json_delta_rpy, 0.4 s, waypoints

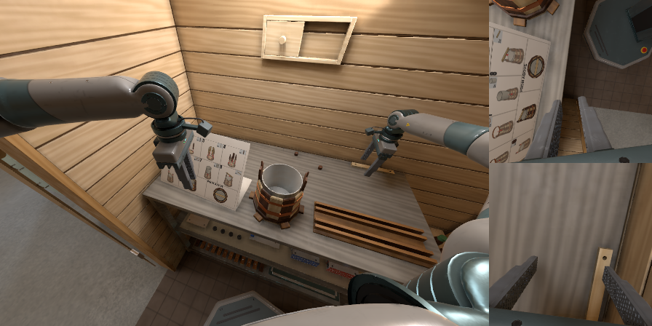R 535 -736 934, 4 -2 -100, 84 -54 4, 102. L 479 64 1121, 0 0 -100, -96 28 0, 26. Base. Camera 135 -23 1509, 69 -17 -71, -24 -97 0

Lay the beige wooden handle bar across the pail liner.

{"right": {"position": {"x": -18.8, "y": -59.2, "z": -18.0}, "rotation": {"roll": -0.5, "pitch": -0.2, "yaw": -0.1}}, "left": {"position": {"x": 0.4, "y": 0.2, "z": -0.1}}, "base": {"forward": 0.0, "left": 0.0, "turn_left": 0.1}}
